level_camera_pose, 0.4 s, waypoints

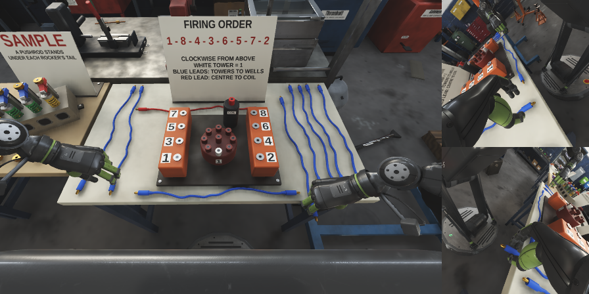R 279 555 140, 1 100 -2, -100 1 -5, 16, tips 15 31 124, 24 61 126, 6 62 125, -10 42 56, -22 41 51. L -344 505 212, 1 100 0, -100 1 -2, 40, tips 15 -20 124, 24 -74 125, 6 -75 125, -10 -40 66, -22 -39 60. Base. Head 0 57. Camera 1428, 0 84 54, 100 0 0
R570639285501600498400501495016t500500500i500500500m500500500r500500500l500500500 L414626303501600500400501498040t500500500i500500500m500500500r500500500l500500500 B500500500 E500500

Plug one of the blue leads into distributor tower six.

R570640285501600497400501492031t500494500i500509500m500507500r500498508l501498506 Li499499500
